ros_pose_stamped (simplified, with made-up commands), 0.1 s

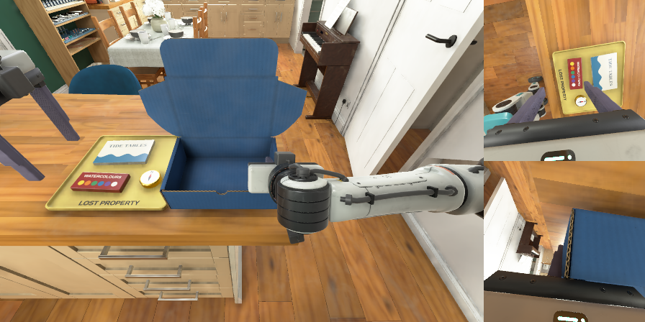R 507 -77 67, 83 0 -56, 0 100 0, 9. L 440 368 160, 0 0 -100, 100 0 0, 100. Base. Head 0 45. Camera 152 0 427, 71 0 -71, 0 -100 0
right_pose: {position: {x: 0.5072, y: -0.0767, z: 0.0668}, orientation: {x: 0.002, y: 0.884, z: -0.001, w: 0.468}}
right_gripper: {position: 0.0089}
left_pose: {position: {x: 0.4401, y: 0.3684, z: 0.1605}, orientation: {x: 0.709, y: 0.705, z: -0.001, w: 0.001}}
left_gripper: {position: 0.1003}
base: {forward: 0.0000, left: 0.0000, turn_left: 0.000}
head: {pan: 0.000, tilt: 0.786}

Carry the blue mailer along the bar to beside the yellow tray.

right_pose: {position: {x: 0.5061, y: -0.0777, z: 0.0679}, orientation: {x: 0.004, y: 0.883, z: 0.002, w: 0.469}}
right_gripper: {position: 0.0000}
left_pose: {position: {x: 0.4398, y: 0.3675, z: 0.1613}, orientation: {x: 0.708, y: 0.706, z: -0.001, w: 0.002}}
base: {forward: 0.0021, left: 0.0000, turn_left: 0.015}
